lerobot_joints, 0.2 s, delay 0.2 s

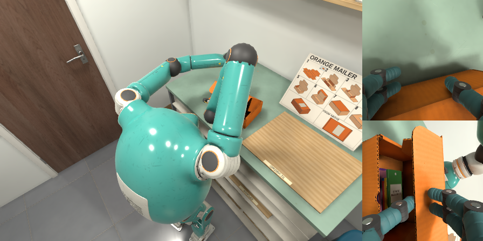R joints 145 20 -132 140 -157 74 -9, 421 3 173, 86 29 -42, 44 -1 90, 15, tips 0 -17 146, 12 15 146, -12 16 146. L joints 89 30 -71 59 -88 67 -58, 613 12 61, 16 -31 -94, -24 -93 27, 60, tips 0 39 145, 12 -37 147, -12 -38 146. Torso joints 481. Base. Camera -281 -439 979, 43 50 -75, 65 -75 -12
{"right_j1.pos": 144.5, "right_j2.pos": 19.6, "right_j3.pos": -132.5, "right_j4.pos": 139.8, "right_j5.pos": -156.8, "right_j6.pos": 73.8, "right_j7.pos": -8.8, "right_grip.pos": 12, "right_thumb_x.pos": 0.0, "right_thumb_y.pos": -16.6, "right_thumb_z.pos": 145.6, "right_index_x.pos": 11.5, "right_index_y.pos": 14.9, "right_index_z.pos": 146.4, "right_middle_x.pos": -11.5, "right_middle_y.pos": 15.9, "right_middle_z.pos": 146.4, "left_j1.pos": 88.6, "left_j2.pos": 30.0, "left_j3.pos": -71.2, "left_j4.pos": 58.6, "left_j5.pos": -88.5, "left_j6.pos": 67.4, "left_j7.pos": -57.9, "left_grip.pos": 47, "left_thumb_x.pos": 0.0, "left_thumb_y.pos": 39.1, "left_thumb_z.pos": 145.5, "left_index_x.pos": 11.5, "left_index_y.pos": -37.4, "left_index_z.pos": 146.5, "left_middle_x.pos": -11.5, "left_middle_y.pos": -37.6, "left_middle_z.pos": 146.5, "t1.pos": 481.2, "forward.pos": 0.0, "left.pos": 0.0, "turn_left.pos": 0.0}

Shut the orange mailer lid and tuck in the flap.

{"right_j1.pos": 144.5, "right_j2.pos": 19.5, "right_j3.pos": -132.5, "right_j4.pos": 139.6, "right_j5.pos": -156.8, "right_j6.pos": 73.8, "right_j7.pos": -8.8, "right_grip.pos": 29, "right_thumb_x.pos": 0.0, "right_thumb_y.pos": -38.9, "right_thumb_z.pos": 144.6, "right_index_x.pos": 11.5, "right_index_y.pos": 15.2, "right_index_z.pos": 146.5, "right_middle_x.pos": -11.5, "right_middle_y.pos": 16.5, "right_middle_z.pos": 146.0, "left_j1.pos": 88.6, "left_j2.pos": 30.1, "left_j3.pos": -71.2, "left_j4.pos": 58.9, "left_j5.pos": -88.5, "left_j6.pos": 67.3, "left_j7.pos": -57.9, "left_grip.pos": 48, "left_thumb_x.pos": 0.0, "left_thumb_y.pos": 39.1, "left_thumb_z.pos": 145.5, "left_index_x.pos": 11.5, "left_index_y.pos": -37.7, "left_index_z.pos": 146.5, "left_middle_x.pos": -11.5, "left_middle_y.pos": -37.8, "left_middle_z.pos": 146.4, "t1.pos": 481.1, "forward.pos": 0.1, "left.pos": 0.0, "turn_left.pos": 0.0}
